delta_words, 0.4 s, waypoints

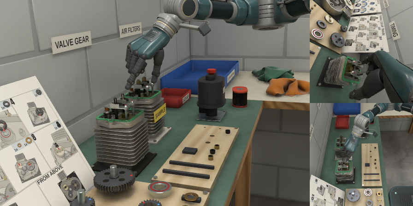R -44 199 902, -28 95 17, -64 -5 -76, 58, tips 15 -3 124, 15 95 127, 6 43 74, -10 40 66, -21 39 59. Base. Camera 1240, -1 28 96, 100 5 0

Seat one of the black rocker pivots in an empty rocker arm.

R right 46 down 16 near 4 tipnear 5 cw 22 close 25t500519482i500484482m500500499r500500499l500500500 B500500500
